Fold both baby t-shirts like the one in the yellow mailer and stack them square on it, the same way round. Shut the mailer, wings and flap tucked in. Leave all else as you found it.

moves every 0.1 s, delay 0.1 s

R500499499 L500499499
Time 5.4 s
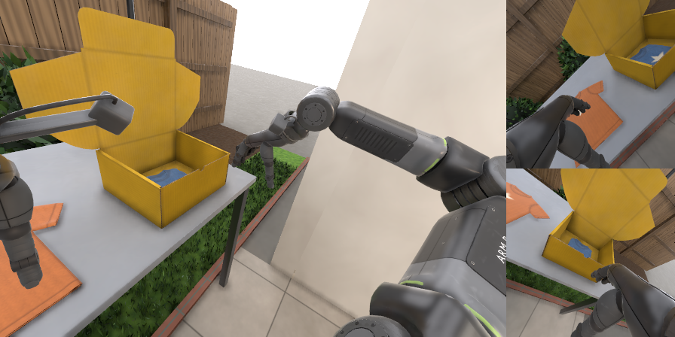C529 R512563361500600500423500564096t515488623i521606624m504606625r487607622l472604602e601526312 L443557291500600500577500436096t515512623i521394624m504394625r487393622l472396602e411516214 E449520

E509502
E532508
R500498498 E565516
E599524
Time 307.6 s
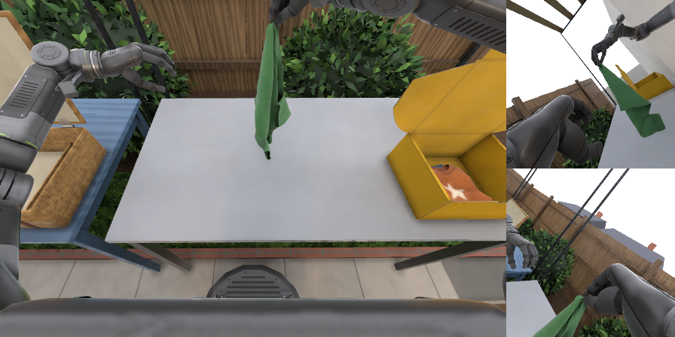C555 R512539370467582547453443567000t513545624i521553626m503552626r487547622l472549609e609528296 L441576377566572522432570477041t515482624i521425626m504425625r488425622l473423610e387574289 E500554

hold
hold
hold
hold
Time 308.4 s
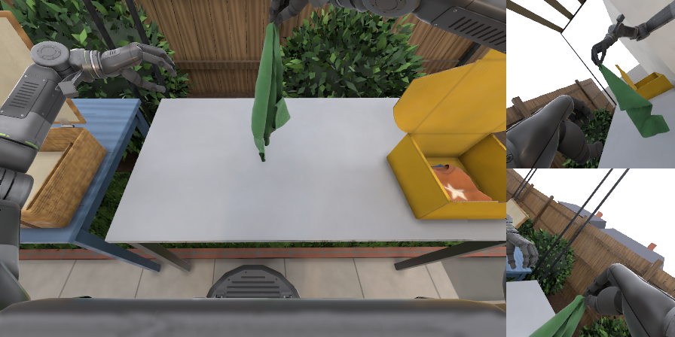C555 R512539370467582547453443567000t513545624i521553626m503552626r487547622l472549609e609528296 L441576377566572522432570477041t515482624i521425626m504425625r488425622l473423610e387574289 E500554

hold
hold
hold
hold
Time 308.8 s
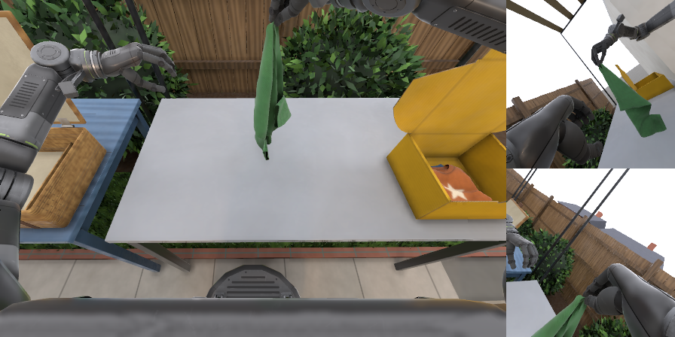C555 R512539370467582547453443567000t513545624i521553626m503552626r487547622l472549609e609528296 L441576377566572522432570477041t515482624i521425626m504425625r488425622l473423610e387574289 E500554

hold
hold
hold
hold
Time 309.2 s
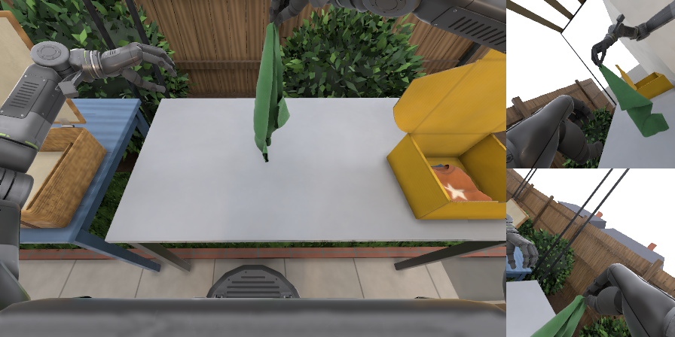C555 R512539370467582547453443567000t513545624i521553626m503552626r487547622l472549609e609528296 L441576377566572522432570477041t515482624i521425626m504425625r488425622l473423610e387574289 E500554

hold
hold
hold
hold
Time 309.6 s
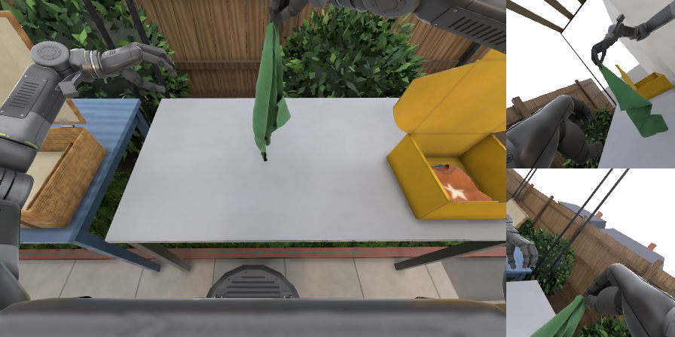C555 R512539370467582547453443567000t513545624i521553626m503552626r487547622l472549609e609528296 L441576377566572522432570477041t515482624i521425626m504425625r488425622l473423610e387574289 E500554

hold
hold
hold
R487501495499499500500 L498499498500499501500
R474504492498499499500 L495500498499499502500
